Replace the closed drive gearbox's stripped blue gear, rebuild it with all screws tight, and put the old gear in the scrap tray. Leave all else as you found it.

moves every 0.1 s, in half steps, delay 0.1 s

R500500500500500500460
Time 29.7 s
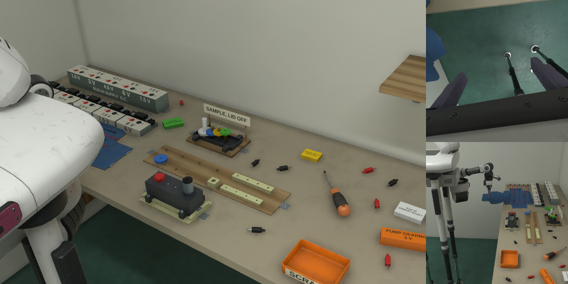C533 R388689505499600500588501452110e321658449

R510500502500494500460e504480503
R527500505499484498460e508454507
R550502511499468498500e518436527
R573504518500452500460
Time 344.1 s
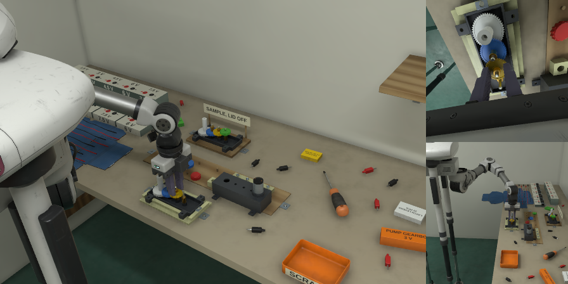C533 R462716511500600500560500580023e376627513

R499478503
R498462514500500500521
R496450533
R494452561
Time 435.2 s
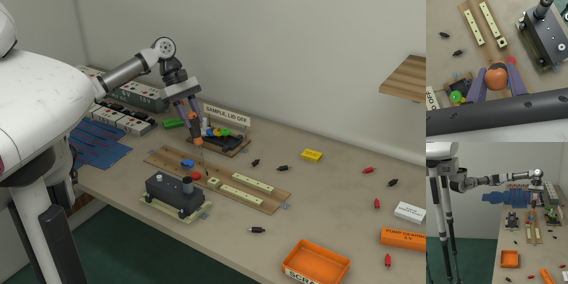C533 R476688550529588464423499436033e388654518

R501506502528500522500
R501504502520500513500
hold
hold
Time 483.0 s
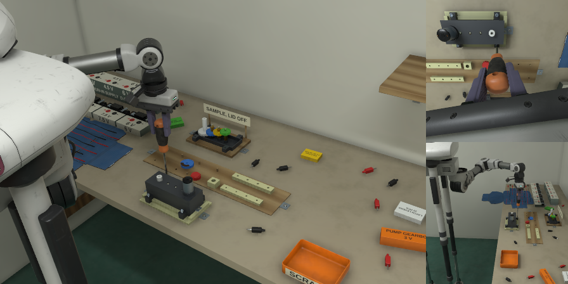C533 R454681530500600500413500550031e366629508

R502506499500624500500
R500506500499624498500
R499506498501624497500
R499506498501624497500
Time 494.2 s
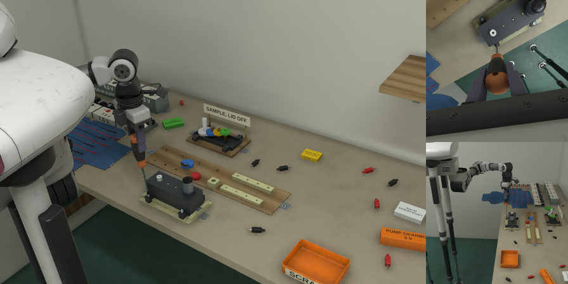C533 R441680513500600500558500419031e352637500

hold
R502492499499452503500
R502482499499402503500
R504486498498380501500
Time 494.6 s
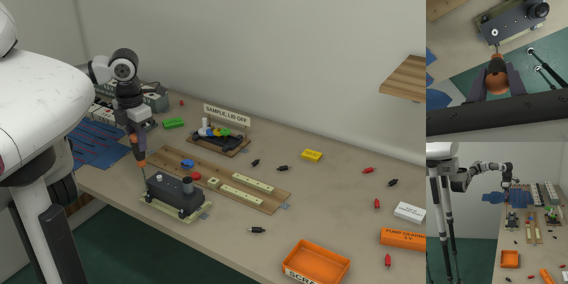C533 R441679513500600500575500433031e352636500

R504496498500376500500
R504502498498376501500e500450487
R503500501498378501500
R503500501500378500500
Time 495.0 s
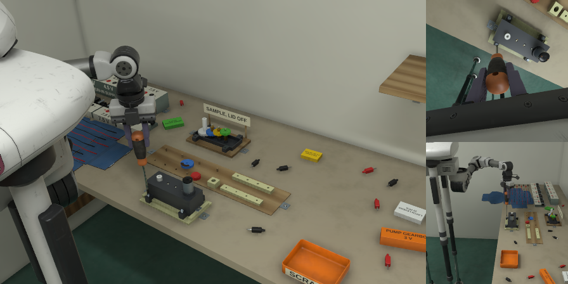C533 R442678512500600500599500516031e352626498

R503500501500376500500
R501500502498376501500e503476492
R502498504498376501500e503488496
R502500504500378500500e503502501
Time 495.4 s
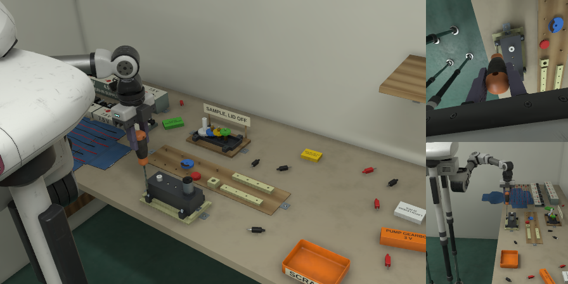C533 R442678513500600499539500592031e353617495

R501500502501378502500e502494499
R499500503498376501500e503502501
R499498503498376501500e501496497
R497500504500376500500e500506500
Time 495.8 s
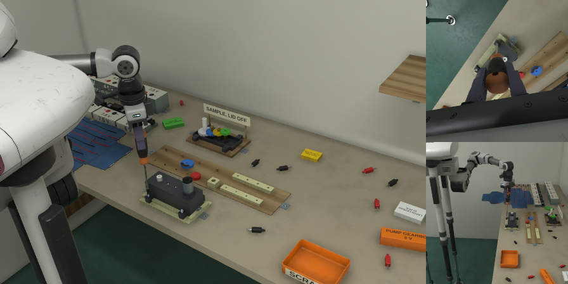C533 R442678513500600499462501593031e353617495

R497500504501378502500e499498498
R498500501501378502500e499508503
R498500501498376501500e499496498
R497500499498376501500e496504500
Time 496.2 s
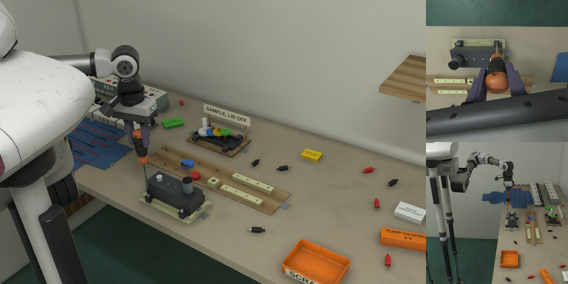C533 R442678514500600500404500529031e353618495

R496502500498376501500e497492495
R497504499501376502500e496500497
R497504499501386502500e499498498
R499508498
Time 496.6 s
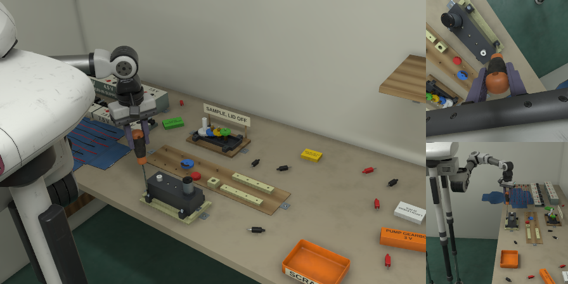C533 R441679514500600501418500443031e352617494

R500510500500496500500
R500510500500548500500
R501508502500582500500
R501508502500606500500
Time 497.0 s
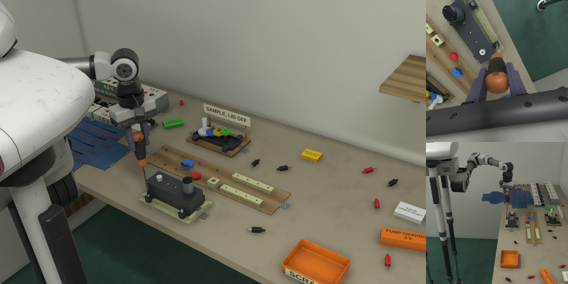C533 R441680514500600500415500448031e352619495

R504508503502618499500e499532512
R503508501502624499500e501532511
R503508501502626499500
R503508501502626499500
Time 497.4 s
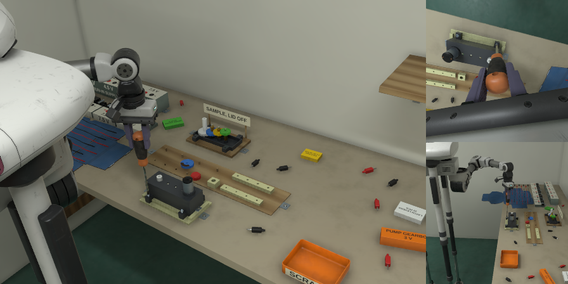C533 R442680514500600500404500529031e352625498

R502508499501624497500
R502508499502624499500
R502508499502626499500
R501508497502626499500e502516504
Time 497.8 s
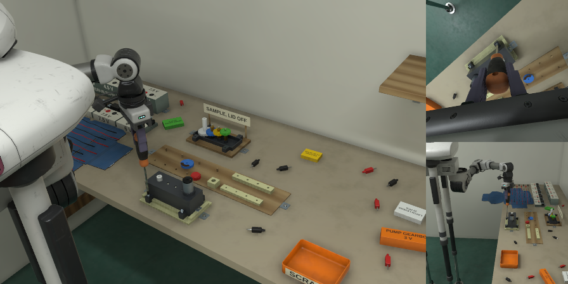C533 R442680513500600500463500593031e353633500

R501508497501624497500e499502498
R499508498499624498500
R499508498500626500500e497502499
R499508498500626500500e497500499
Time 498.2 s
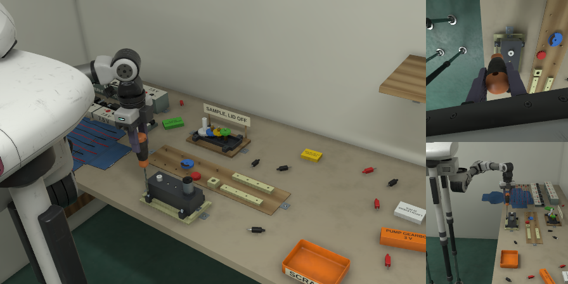C533 R442680513500600500549500587031e353636501

R496508497502626499500e496504497
R497508499502626499500e496496495
R496508500500624500500e495508498
R496508502500624500500e497506499
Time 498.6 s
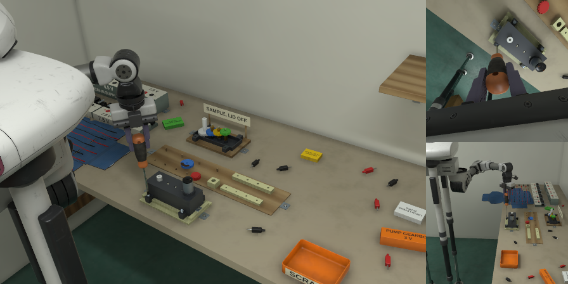C533 R442680512500600500599500515031e352635500

R496508502500624500500e496498497
R496506502500626500500e500506500
R498506501500618500500
R498504501500576500500
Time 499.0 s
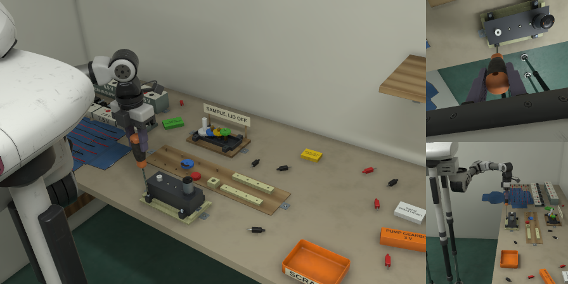C533 R441680512500600500574500432031e352636500

hold
R498504501500506500500
hold
hold
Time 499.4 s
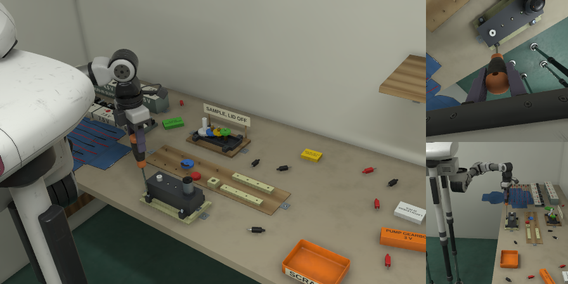C533 R441680513500600500557500418031e352639500

R502492499499450503500
R504482498499400503500
R504486498499378503500
R504496498500378500500
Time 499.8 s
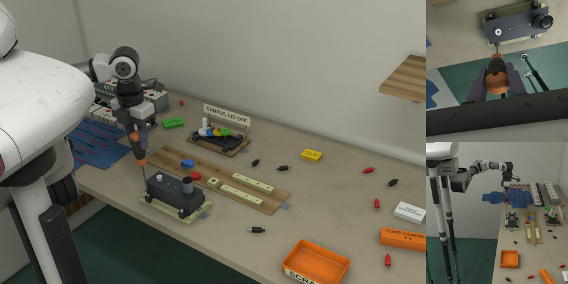C533 R441678512499600500587500451031e352635500

R503502501500378500500
R503502501500376500500
R503500501498376501500
R503498501498376501500
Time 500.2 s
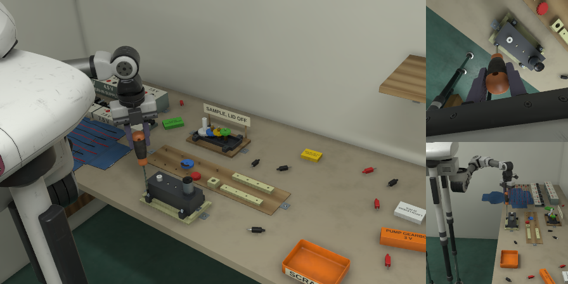C533 R442678513500600500593500538031e352625498

R504498503500376500500
R501500502500378500500e501482493
R501500502500378500500e500490496
R502500504500376500500e501502502
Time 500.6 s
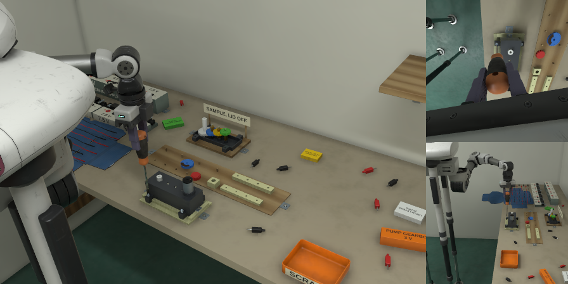C533 R442678513500600500529500596031e353618495

R500500504499376503500e502494499
R499500503498378501500e501504502
R498500501500378500500e498496496
R496498502500376500500e497506499
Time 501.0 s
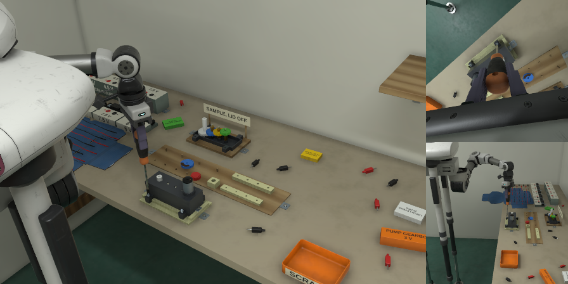C533 R442678514500600500443501582031e353617495

R496500502499376503500e498496496
R496500502498376501500e500504500
R498500501501376502500e498494496
R497502499501378502500e498504501
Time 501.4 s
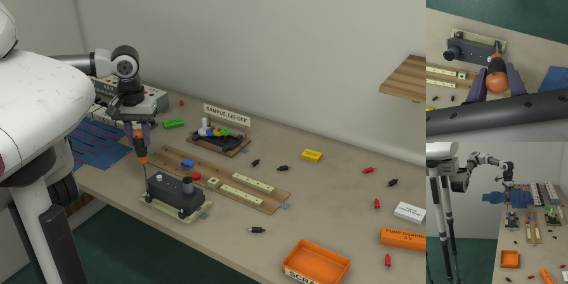C533 R442678514500600500400500506031e352617495

R497504499498378501500e499498498
R497506499498386501500e496510502
R497508499
R499510498500494500500
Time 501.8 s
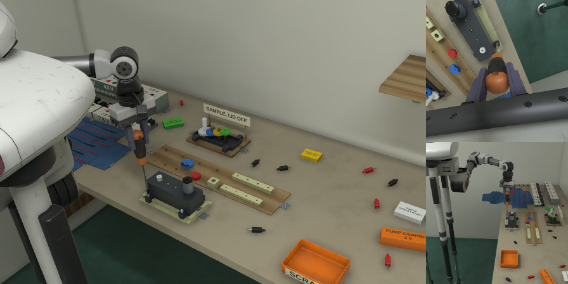C533 R441680514500600500428500430031e352619495

R502508499500548500500
R503508501502584499500e498538514
R504508503502606499500e500534513
R504508503501618497500e500528509
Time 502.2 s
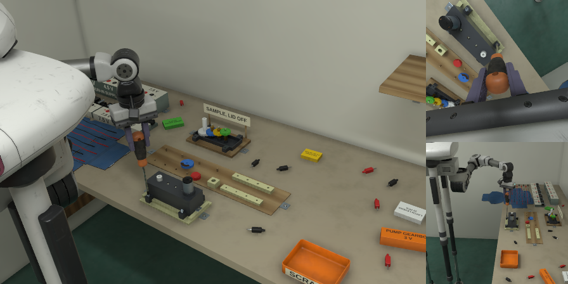C533 R441680514500600500406500465031e352622496

R503508501501624497500e501538511
R503508501501626497500
R503508501502626499500
R504508500502624499500
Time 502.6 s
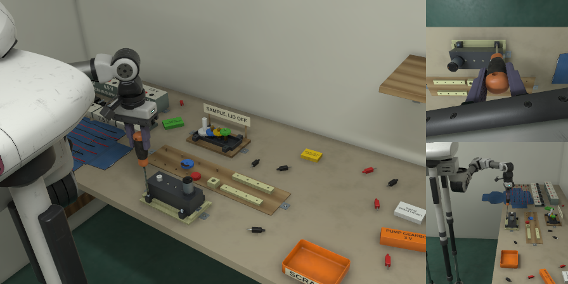C533 R442680514500600500420500559031e353631499

R504508498502624499500
R502508499501626497500e503528505
R501508497501626497500e497508499
R499508498501624497500e497512499
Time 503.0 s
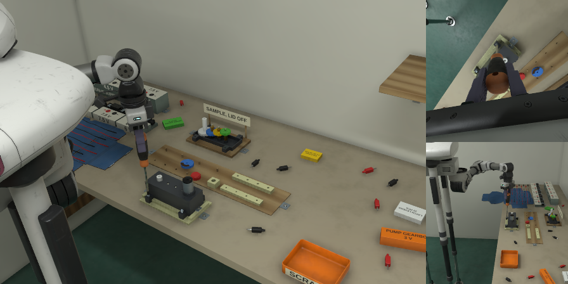C533 R442680513500600500485500599031e353635501

R499508498501624497500e496504497
R499508498500626500500e495500498
R499508498500626500500e501508502
R499508498502626499500e498494496
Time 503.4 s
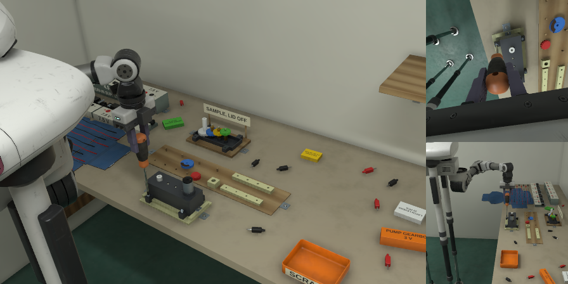C533 R442680512500600500568500574031e353635501

R497508499499624498500e496496495
R497508499499624498500e496516500
R498508501500626500500e495502498
R498508501500626500500e495502498
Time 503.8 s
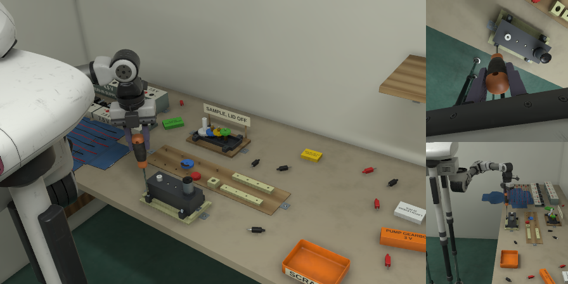C533 R442680512500600500600500493031e353636500

R496506502500624500500e496520502
R497506504500616500500
R499504503500576500500
hold
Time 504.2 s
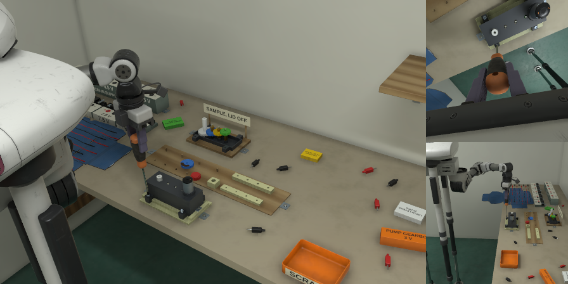C533 R441680513500600500562500421031e353639501

R500504500500506500500
R498504501500502500500
hold
R500502500500492500500
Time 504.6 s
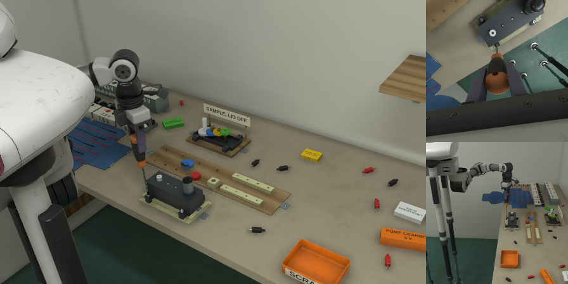C533 R441680513500600500557500418031e353640501

R502492499500450500500
R502482499498406501500
R502484499498382501500
R502496499499378503500
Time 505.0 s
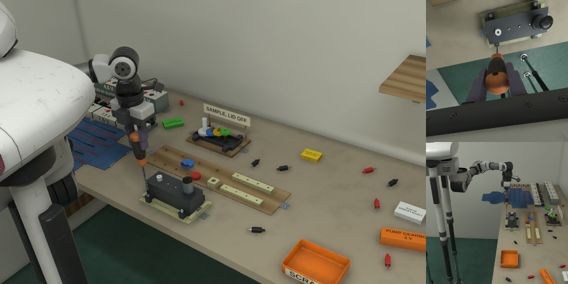C533 R441678512500600500587500451031e352636500

R504502500501376502500
R504502500500376500500
R503500501500378500500
R503500501498378501500e501448484
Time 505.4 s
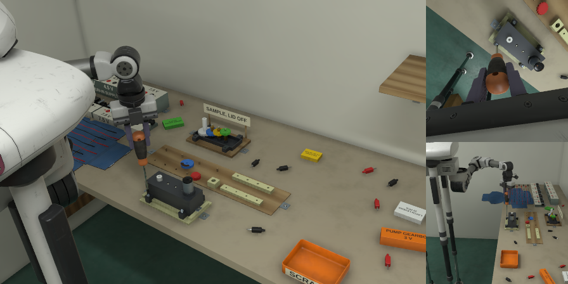C533 R442678513500600500588500548031e352625498

R503500501498376501500
R501500502500376500500e501472488
R501498502500376500500e500492496
R502498504500378500500e500502500
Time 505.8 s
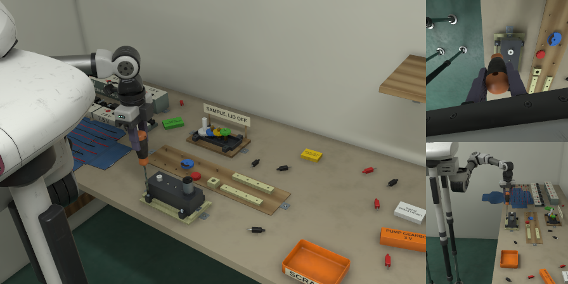C533 R442678513500600500528500596031e353618495

R500500504499378503500e500496500
R499500503499376503500e501502502
R499500503500376500500e499498498
R497500504500376500500e496502497
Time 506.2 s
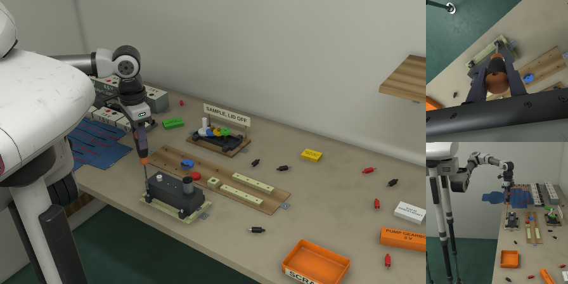C533 R442678514500600500434500575031e353618495

R496500502500376500500e498498496
R496500500499378503500e497502499
R496500500499378503500e499496498
R497502499498376501500e497502499
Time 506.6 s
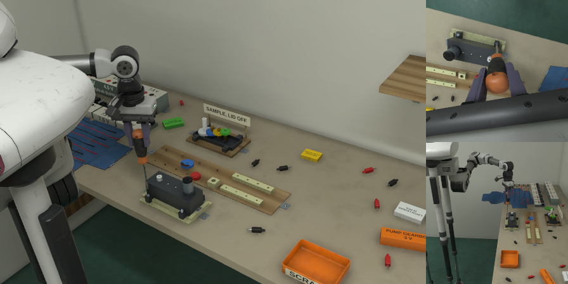C533 R441678514500600500400500507031e352617495

R497504499500376500500e498498496
R497506499501386502500e497502499
R499508498e497522508
R500510500500496500500e497534512
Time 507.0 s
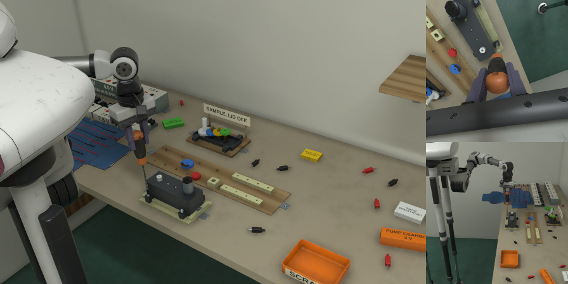C533 R441679514500600501428500431031e352617494

R501508502499548498500e499536512
R502508504500582500500e498526510
R503508501502606499500e502522508
R503508501502620499500
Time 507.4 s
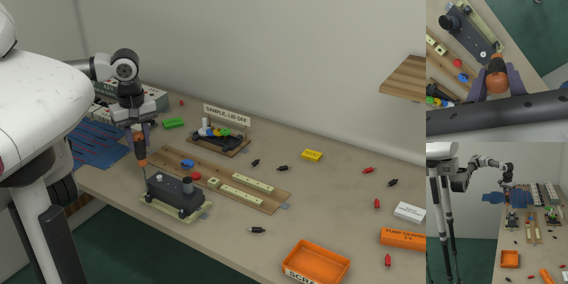C533 R441680514500600500403500474031e352625497

R503508501502624499500
R503508501502624499500
R503508501501624497500
R504508498502626499500
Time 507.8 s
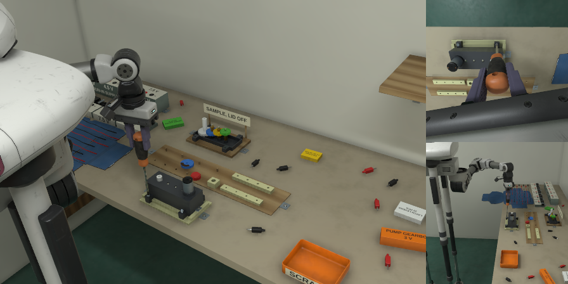C533 R442680514500600500419500559031e352632500

R504508498502626499500
R502508499501626497500e501512502
R502508499499626498500e497502499
R501508497501624497500
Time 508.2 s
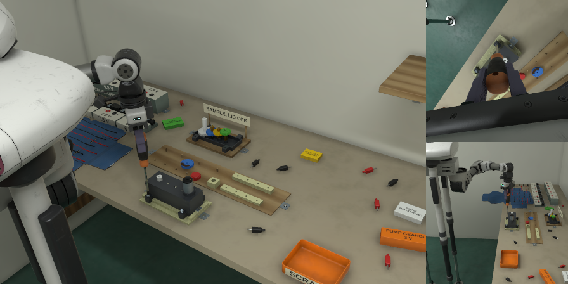C533 R442680513500600499485501599031e353635501

R500508496502624499500e497504499
R499508498502626499500e496498497
R497508499499626498500e497508499
R497508499499626498500e494502496
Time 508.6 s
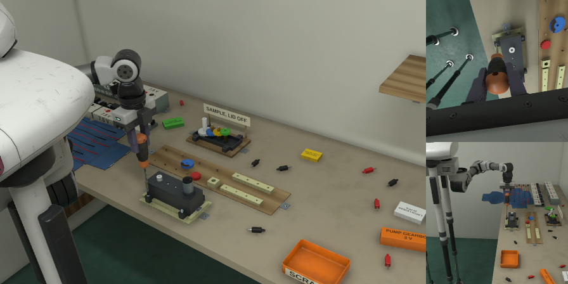C533 R442680512500600500568500573031e353635501

R497508499500624500500e497504499
R497508499502624499500e498496496
R498508501500626500500e496496497
R496508502500626500500e496512500
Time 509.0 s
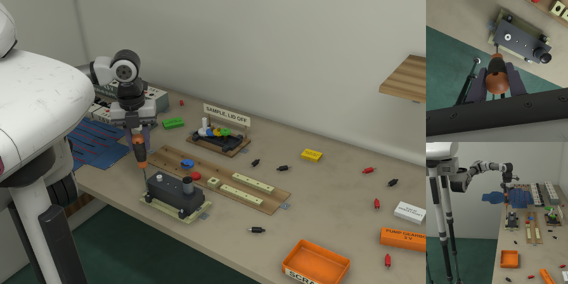C533 R441680512500600500598500482031e352635500

R496506502502626499500e496504497
R497504504500616500500e496496497
R499504503500574500500
R500504500500530500500
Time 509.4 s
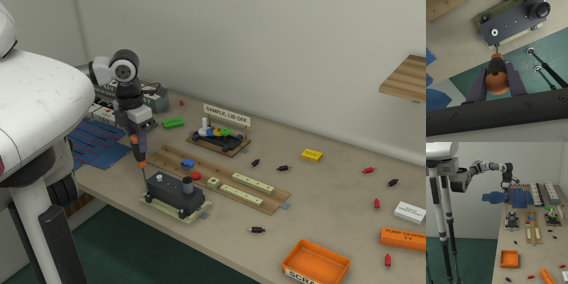C533 R441680513500600500562500421031e352636500

R500504500
hold
R500502500500492500500
R502492499500452500500
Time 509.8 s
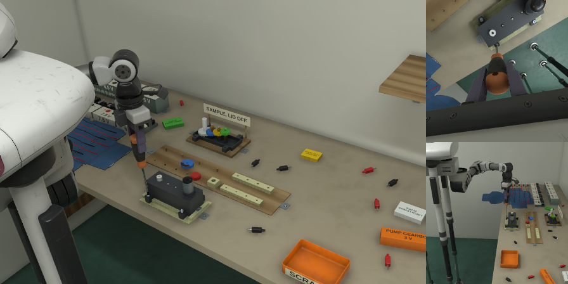C533 R441680513500600500557500418031e352636500

R502482499501406502500e497452490
R504484498500382500500e500442487
R504496498498378501500
R502502499498376501500
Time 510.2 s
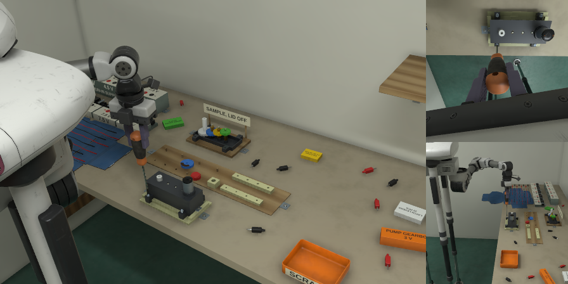C533 R442678512500600500596500472031e352628498

R503502501498376501500
R503500501500376500500
R503500501500378500500e505474491
R503500501500378500500e502486495
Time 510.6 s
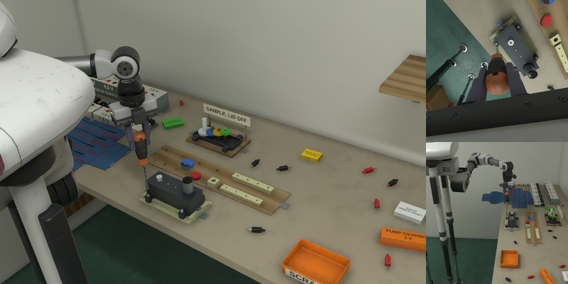C533 R442678513500600500582500558031e353619496

R504500503498376501500e503498501
R502498504498376501500e503498501
R499500503500378500500e503504501
R499500503501378502500e499498498
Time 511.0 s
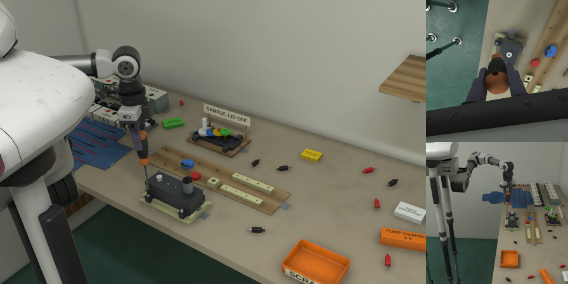C533 R442678513500600500495500600031e353617495

R499500503499376503500e501502502
R499500503498376501500e500498500
R497500504500376500500e497502499
R496500502501376502500e498496496
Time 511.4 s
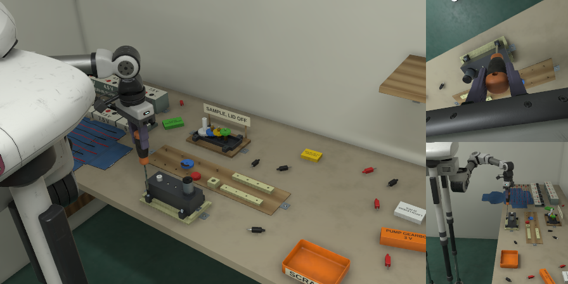C533 R442679514500600500426500567031e353617495

R496500500498378501500e499502498
R497500499498378501500e498498496
R497502499500376500500e499502498
R497504499501376502500e499498498
